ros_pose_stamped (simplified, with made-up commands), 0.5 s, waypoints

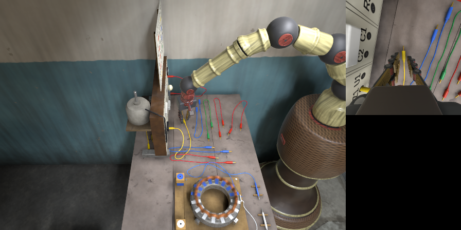R 741 -81 43, 6 -18 -98, -96 -29 -1, 22. Base. Camera 764 782 984, 3 -68 -73, -100 -1 -3
pose: {position: {x: 0.7412, y: -0.0807, z: 0.0428}, orientation: {x: 0.799, y: -0.593, z: 0.080, w: 0.054}}
gripper: {position: 0.0225}
base: {forward: 0.0000, left: 0.0000, turn_left: 0.000}

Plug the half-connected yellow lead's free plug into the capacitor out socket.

pose: {position: {x: 0.7393, y: -0.0796, z: 0.0214}, orientation: {x: 0.797, y: -0.596, z: 0.080, w: 0.055}}
